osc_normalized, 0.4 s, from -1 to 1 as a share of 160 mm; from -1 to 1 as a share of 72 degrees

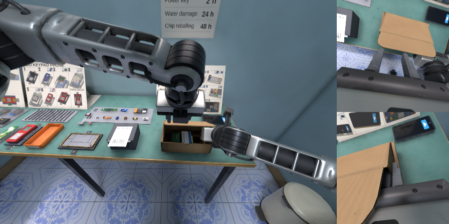R 483 -156 100, 74 1 -67, -2 -100 -3, 2. L 403 -11 242, 41 0 -91, 0 -100 0, 44. Base. Head 3 39. Camera 125 4 495, 78 4 -63, 5 -100 0

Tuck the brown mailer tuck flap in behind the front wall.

[0.000, 0.000, 0.000, 0.000, -0.002, -0.003, 0.49, 0.318, -0.128, -0.094, -0.003, 0.066, 0.001, 0.21, 0.000, 0.000, 0.000, 0.000, 0.000]
